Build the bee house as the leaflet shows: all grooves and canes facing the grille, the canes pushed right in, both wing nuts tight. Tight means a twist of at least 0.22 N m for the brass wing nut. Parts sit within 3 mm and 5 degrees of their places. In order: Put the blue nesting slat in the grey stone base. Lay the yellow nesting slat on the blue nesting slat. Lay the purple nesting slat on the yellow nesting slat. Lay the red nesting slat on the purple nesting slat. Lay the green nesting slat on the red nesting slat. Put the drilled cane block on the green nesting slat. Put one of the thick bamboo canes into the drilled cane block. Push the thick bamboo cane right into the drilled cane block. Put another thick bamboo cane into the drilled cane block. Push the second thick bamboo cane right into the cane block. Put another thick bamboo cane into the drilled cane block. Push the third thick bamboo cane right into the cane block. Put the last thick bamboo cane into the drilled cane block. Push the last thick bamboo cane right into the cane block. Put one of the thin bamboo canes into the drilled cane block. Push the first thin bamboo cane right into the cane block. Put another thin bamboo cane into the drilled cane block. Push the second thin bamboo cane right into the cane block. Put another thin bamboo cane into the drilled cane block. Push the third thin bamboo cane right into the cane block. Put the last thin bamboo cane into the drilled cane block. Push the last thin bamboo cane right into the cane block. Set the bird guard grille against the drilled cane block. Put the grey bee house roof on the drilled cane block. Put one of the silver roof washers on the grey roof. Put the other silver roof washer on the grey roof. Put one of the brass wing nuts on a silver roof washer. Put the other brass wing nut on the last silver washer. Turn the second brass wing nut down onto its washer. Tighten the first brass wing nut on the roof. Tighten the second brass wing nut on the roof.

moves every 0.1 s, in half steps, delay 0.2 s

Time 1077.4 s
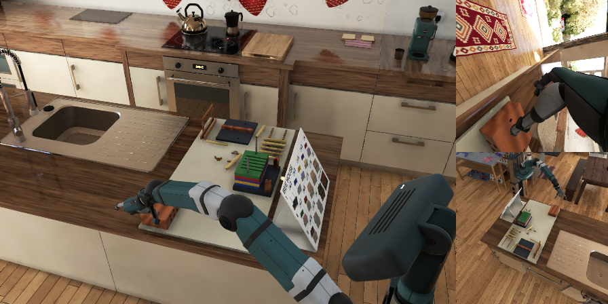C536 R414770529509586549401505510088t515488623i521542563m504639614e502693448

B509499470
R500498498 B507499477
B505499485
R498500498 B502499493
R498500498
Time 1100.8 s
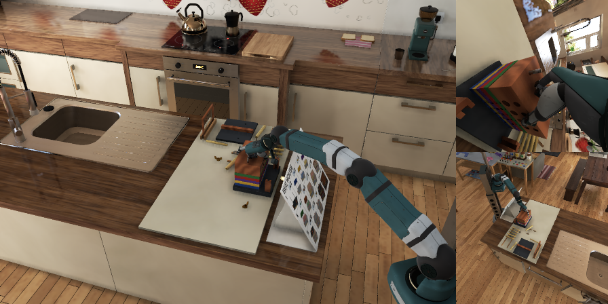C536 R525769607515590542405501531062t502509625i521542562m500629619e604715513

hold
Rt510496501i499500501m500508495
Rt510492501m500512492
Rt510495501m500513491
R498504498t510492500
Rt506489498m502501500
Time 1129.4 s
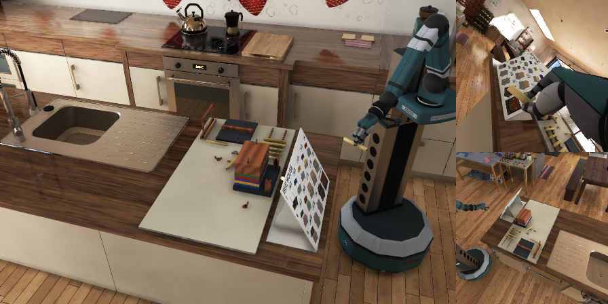C536 R634756615464589472431455443005t515532624i516557625m507545562e715655682

B428495578
B429495579
R500500498 B430495578
B433495574
B436495571
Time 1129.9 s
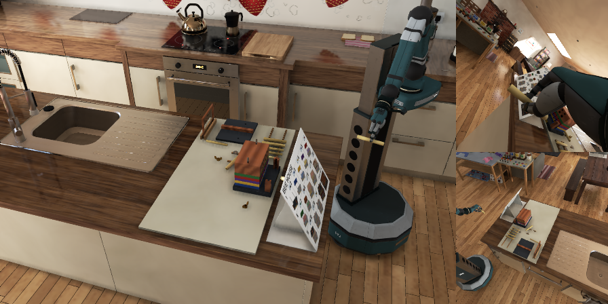C536 R652756622474589463451455426005t515532624i516557625m507545562e710655710

B440496566
B445496559
B450497554
R500500498 B456497547
B464498539
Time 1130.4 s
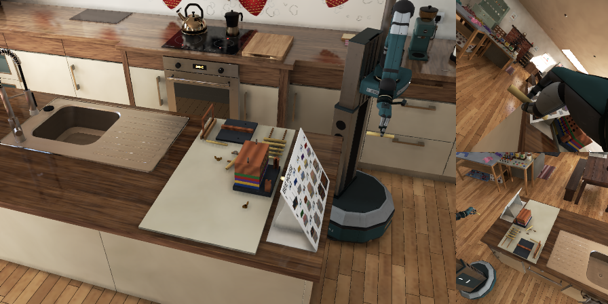C536 R665756633484589457471455416005t515532624i516557625m507545562e698655733

R500502498 B471498531
B478499522
B486499513
R498500500 B494499505
B496499503
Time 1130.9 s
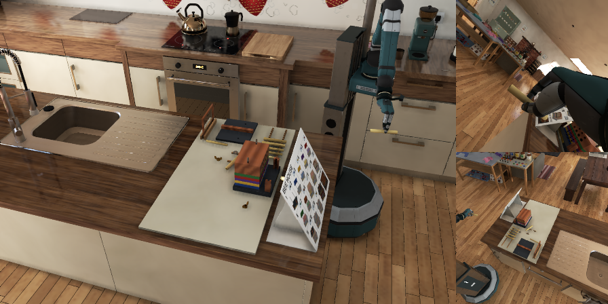C536 R670756639489589456482455413005t515532624i516557625m507545562e689655744

B491499506
B483499510
B474499511
B467499512
B460499513
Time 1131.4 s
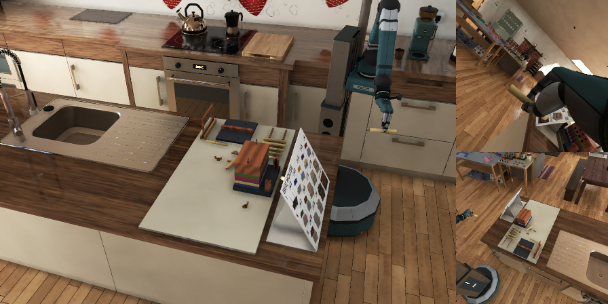C536 R670756641490589456484455412005t515532624i516557625m507545562e686655747

B454499516
B448499519
B443499522
R500498500 B438499525
B434499527
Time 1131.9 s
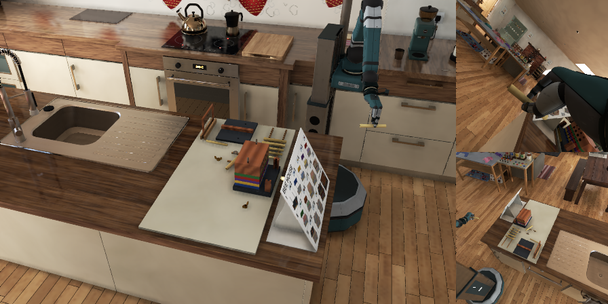C536 R660756652494589455492455411005t515532624i516557625m507545562e669655757

R502500500 B431499530
B430499531
B429498533
R500500500 B428498534
B428498533
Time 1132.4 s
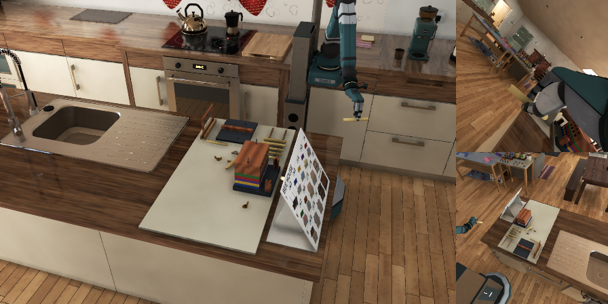C536 R644756666500589455503455411005t515532624i516557625m507545562e641655772

B430499532
B432499532
B435499532
B439499531
B444499529
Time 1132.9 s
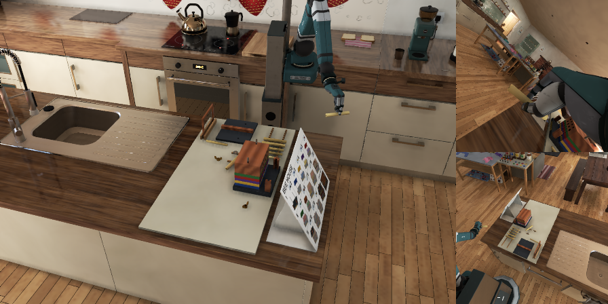C536 R625756679506589455514455412005t515532624i516557625m507545562e609655784

B449499526
B455499522
B461499519
B468500516
R500500498 B475500511
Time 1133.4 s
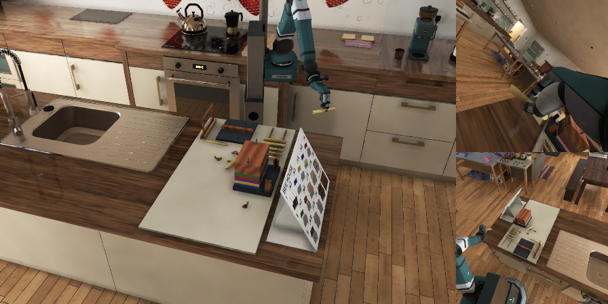C536 R611756688510589456522455414005t515532624i516557625m507545562e584655790

B483500509
B491500506
B500500500
B509500489
B517500475
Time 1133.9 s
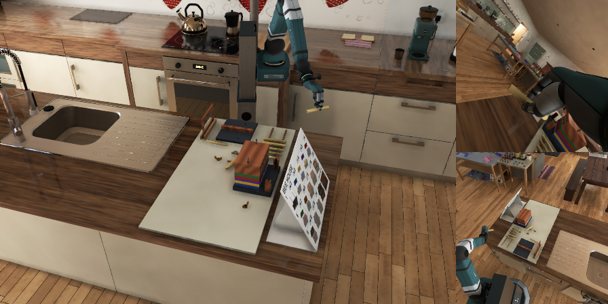C536 R605756690511589456525455414005t515532624i516557625m507545562e574655792

B526499462
R500500500 B533498451
B540498441
R500502498 B544497435
R498502498500500500500 B548497428
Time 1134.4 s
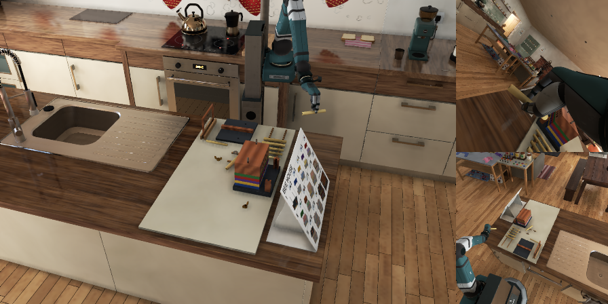C536 R600756683506589455515455412005t515532624i516557625m507545562e580655788

B549497426
Rt502511497i501492497 B549497426
B547497428
B544497433
B539498441
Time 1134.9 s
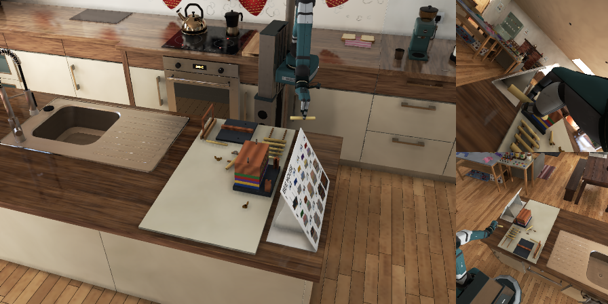C536 R583756669493589455489455412005t515532624i516558625m507545562e593655777

B532498453
R498498502 B524499464
R500498502 B515499476
B507499489
hold
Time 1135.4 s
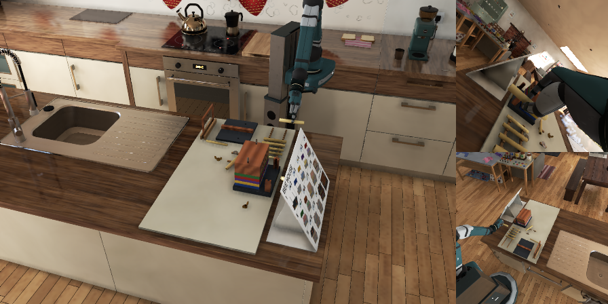C536 R570756663485589457473455415005t516532624i516558625m507545562e601655766

hold
R500500500
hold
hold
R496500487 B500500500
R492500471
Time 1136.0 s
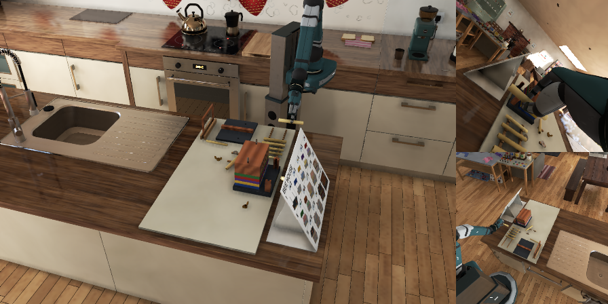C536 R570756663484589457472455415005t516532624i516558625m507545562e601655765

R483500443
R477500418
R473504403500498502500
R470506395
R468512393
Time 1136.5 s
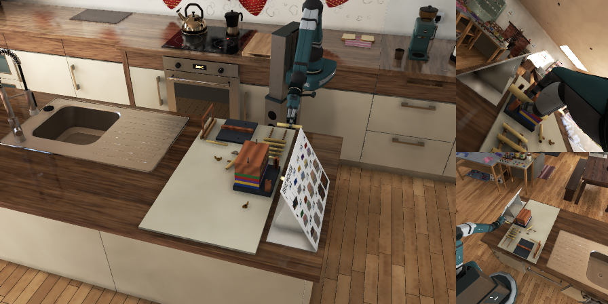C536 R567756654485589458472455415005t516532624i516558625m507545562e599659758

R468516393
R470522393500498502500
R472526397
R474534412t501509497i502490497
R475540428
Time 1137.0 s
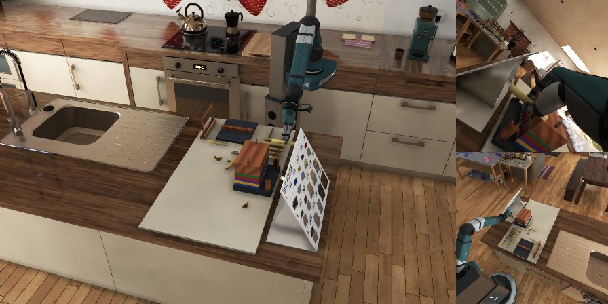C536 R558760623484589458474455414005t516532624i516558625m507545562e593676740

R478544439
R479542447
R481534461
R485522478
R491510491498500502500
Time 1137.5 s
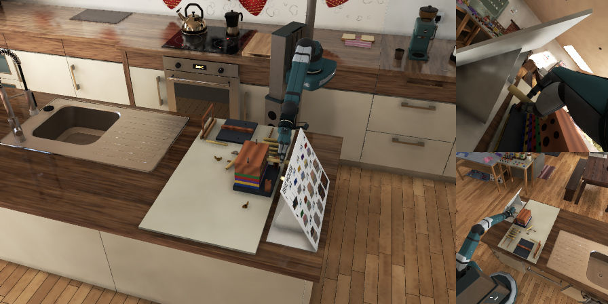C536 R552770603484589458474455414005t516532624i516558625m507545562e589697726

hold
hold
hold
R498500502498502500500
R496498503498502498500
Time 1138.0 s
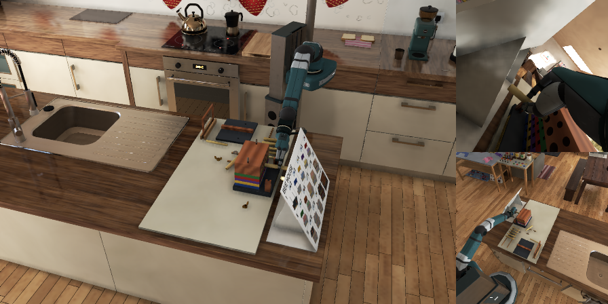C536 R550773600483589458474455415005t516532624i517558625m507545562e588703724

hold
hold
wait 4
R496500503500500502500
R492500503
R490500503
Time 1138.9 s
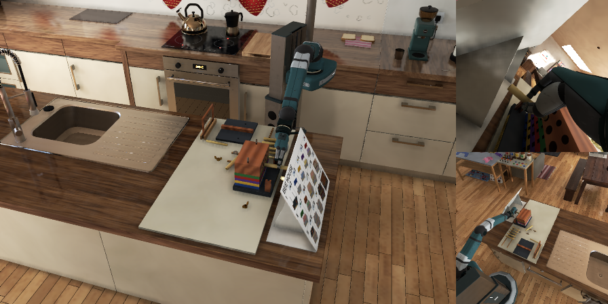C536 R549773601484589457473454415005t516532624i517558625m507545562e588703725

R492500503
R496500501500500500500
hold
hold
hold
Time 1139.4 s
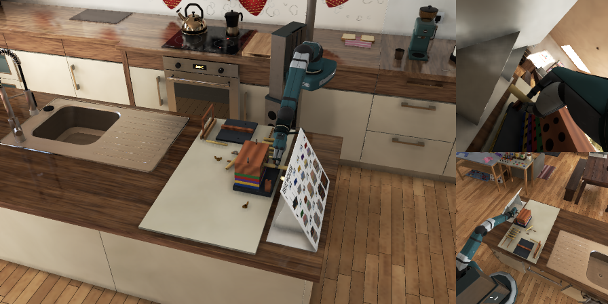C536 R547773601483589457473454415005t516532624i517558625m507545562e587703725

R492500503500502500500
R483500504
R475500507500504502500
R470500510
R470500510500504502500
R477500507
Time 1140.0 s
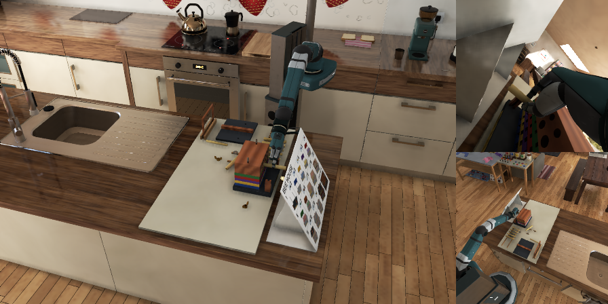C536 R543773602481589457472454416005t516532624i517558625m507545562e586703725

R487500504502502500500
hold
hold
hold
Rt500505499i500495499
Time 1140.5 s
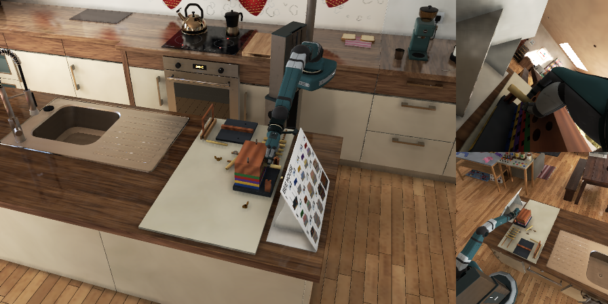C536 R539773604480589458471454416005t516532624i517558625m507545562e584703726

Rt501500500i500499500
Rt500498500i500502500
Rt500496500i500504500
hold
Rt500498500i500504500m500500502
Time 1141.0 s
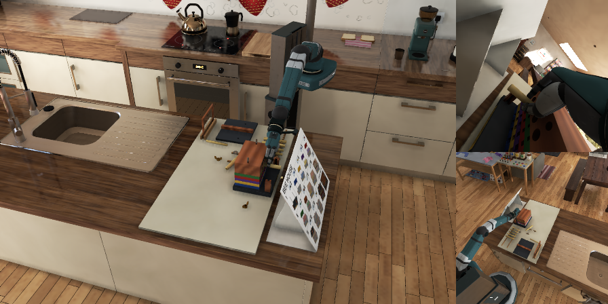C536 R539773604480589458471454416007t516531624i516559626m507545562e584703726

Ri499503500m500497504
Rm500499505
Rm499499508
Ri500501500
R506500497m500500505
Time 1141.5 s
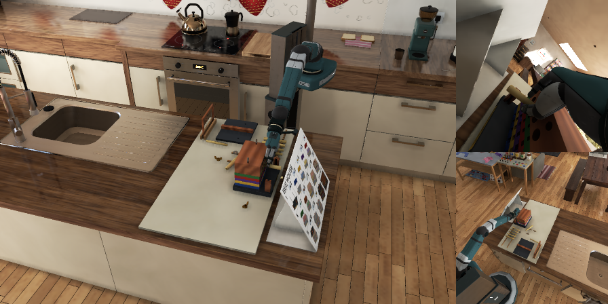C536 R539773604480589458471454416011t515528624i515565626m507544567e584703726

R517500494500498500500
R534500490500496500500m500500502
R553498483500492500500
R559500482500492500500
R551500485500492500500
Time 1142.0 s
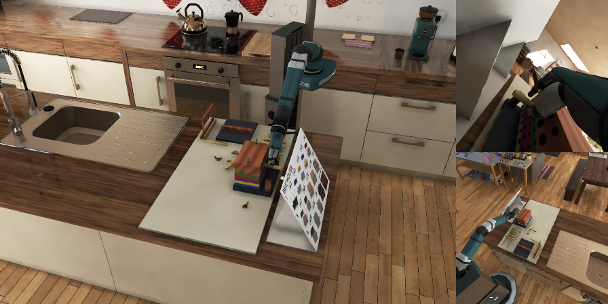C536 R543774602481589458472454416012t515528624i516566626m507543573e585703725

R535502493
R524504503
R515508512500498500500
R508512517
R498510518500502500500
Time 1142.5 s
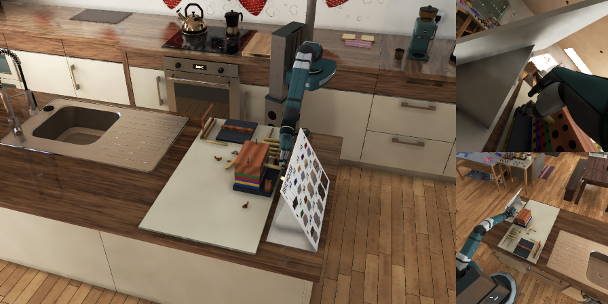C536 R554774600484589457477454414012t515528624i516566626m506543574e590702724

R486506516
R470502514500504500500
R455500516500506500500
R447500517500508500500
R447500517500508500500
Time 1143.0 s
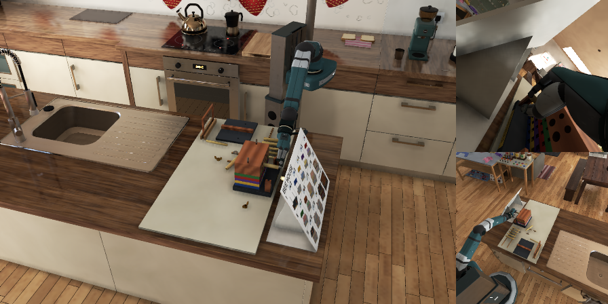C536 R550776604482589457475454415012t515528624i516566626m506543574e589700725

R460500513500506500500
R473500508500504500500
R485500506
hold
hold
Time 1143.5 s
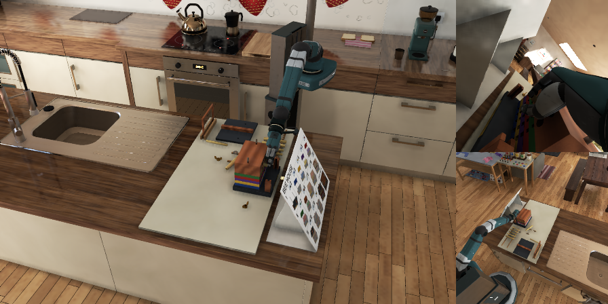C536 R540776608480589458470454416012t515528624i516566626m506543574e584700727

Ri499500500
hold
R504500499t500503499i500497499
R515500496500498500500t500507499i501492498m500500498
R520496499t501511498i502489497m500500497
R520492505500498500500t501512497i502488497m500500497
R520480517500498500500t500495501i499506501m500500502
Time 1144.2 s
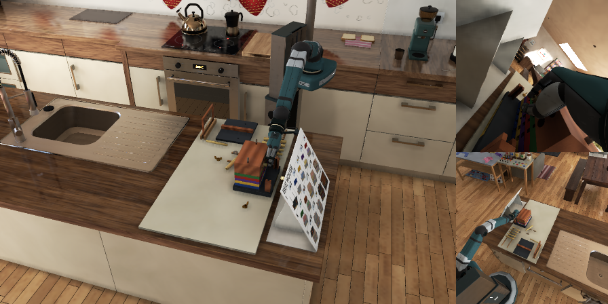C536 R541776607480589458471454416005t516532623i516560624m506543573e584700727

R526466534t499491502i498510503m500500502
R531456553502498500500m500500502
R535454571504498501500i499503501m500500501
R531464587510498501500
R523480600518498500500
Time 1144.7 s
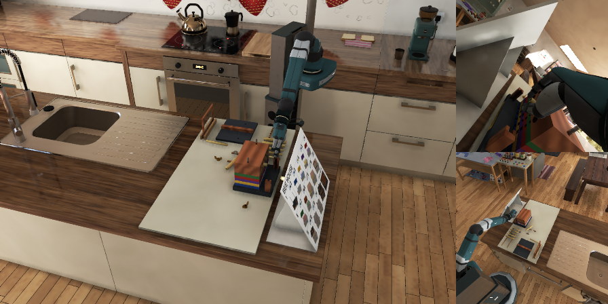C536 R548768616481589458473454415009t515530624i515564626m506543573e588688732

R508494606524498501500
R490498608528500502500
R474500605528502500500
R462500602528504500500
R454500599528504500500
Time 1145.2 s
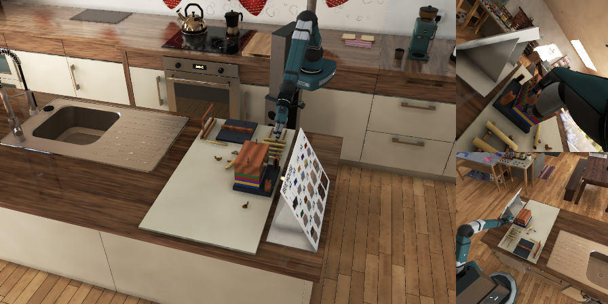C536 R550765644480594474474469409010t515529624i515564626m506543574e592669747

R450500600529506498500
R446504600529506496500
R440512597529508496500
R434528588527508496500
R425542575523508495500
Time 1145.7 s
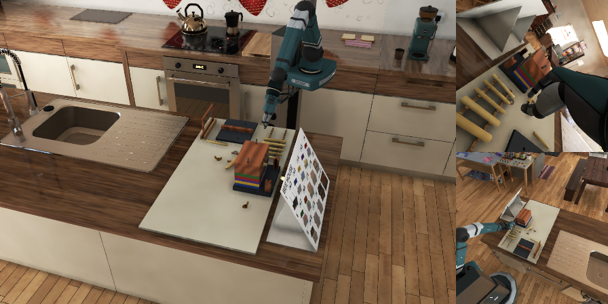C536 R539765671480598499469492405010t515529624i515564626m506543574e590661759

R425554561519508494500
R429560549517508494500
R441552534513506496500
R459536523508504497500
R478518513
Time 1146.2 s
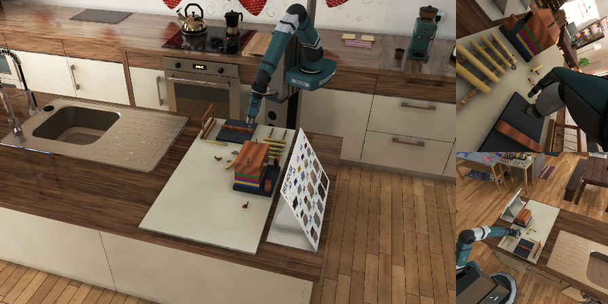C536 R521778688486597518462511408010t515529624i515564626m506543574e580665759

R491506509
R497502504
hold
hold
B500500504
B500500517
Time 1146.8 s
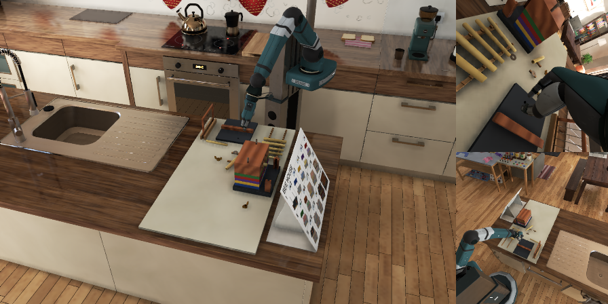C536 R517782690487597520461514409010t515529624i515564626m506543574e576668758

B500500534
R502500498 B500500550
B500500561
B500500566
B500500565
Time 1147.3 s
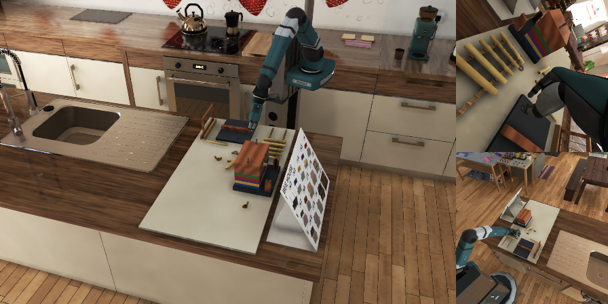C536 R528782683485597519470514406010t515529624i515564626m506543574e581668755

B500500558
B500500547
B500500532
B501500514
R498498500 B507500493
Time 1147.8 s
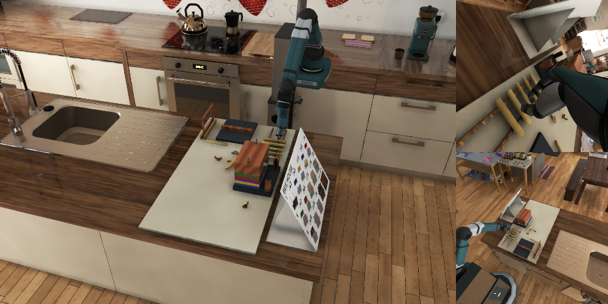C536 R556782671481597516490514401010t515529624i515564626m506543574e593668752

B520499473
R502500500500502500500 B534499456
B543498446
R502500500 B545498441
B541498445
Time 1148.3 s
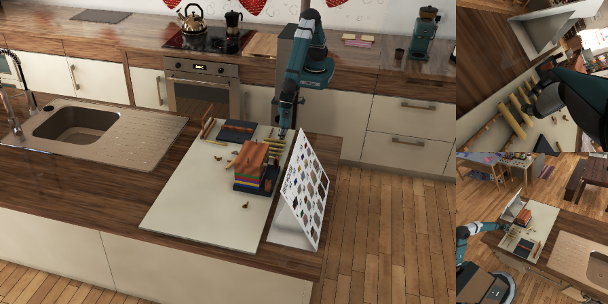C536 R559782670482597516486514402010t515529624i515564626m506543574e598668750

B532499458
R498500500 B519499476
R498500500
R498500502
hold
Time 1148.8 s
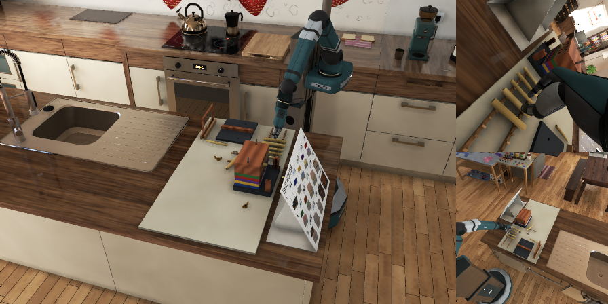C536 R554782672485597519470514406010t515529624i515564626m506543574e605668744

hold
R502500498
hold
hold
hold
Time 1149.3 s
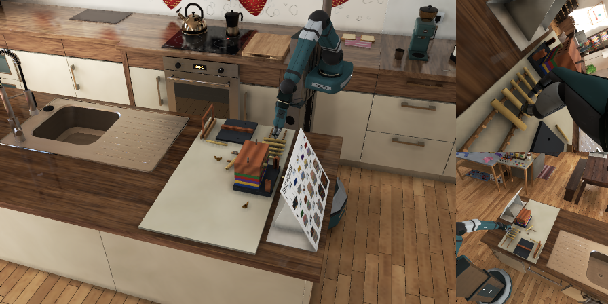C536 R554782672485597519470514406010t515529624i515564626m506543574e605668744

R502508500
R500520500
R502538498
R503548496500498500500
R504546499
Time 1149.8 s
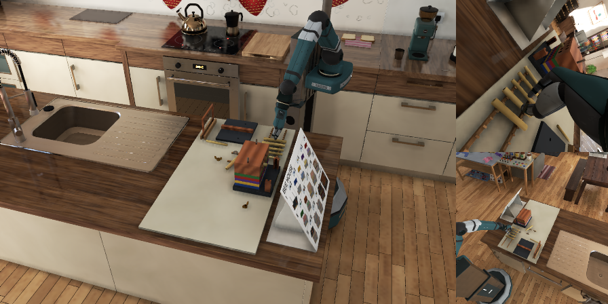C536 R553784672485597519470514406010t515529624i515564626m506543574e605669743

R502536500
R500524500
R500518500
hold
hold
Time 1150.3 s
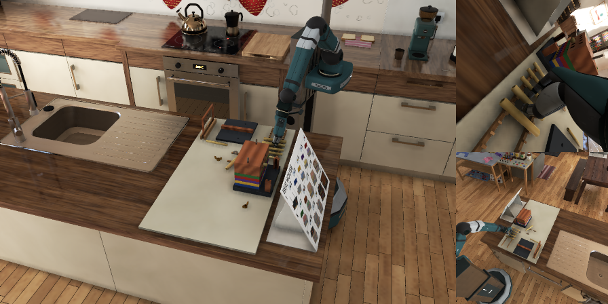C536 R554794671485597519470514405010t515529624i515564626m506543574e602675739

hold
hold
Rt500505500i501494500
hold
Ri501494500
Rt500501500i500497499
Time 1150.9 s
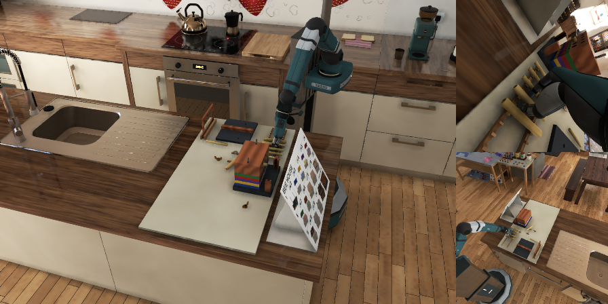C536 R554795671485597519470514405008t515530624i515563626m506543574e602675739

Rt500505498i500493497m500500499
Rt501509497i502490496m500500497
Rt501511497i502490497
Rm500500497
Rm500500497
